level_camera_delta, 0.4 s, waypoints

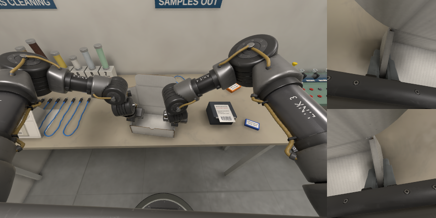R 61 564 407, 6 88 47, 99 0 -13, 9. L -147 565 436, 6 88 46, 99 0 -13, 9. Base. Head 2 49. Camera 591, 0 76 65, 100 0 0

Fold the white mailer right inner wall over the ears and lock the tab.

R554501523500488500492 L554501502500488500491 B500500500
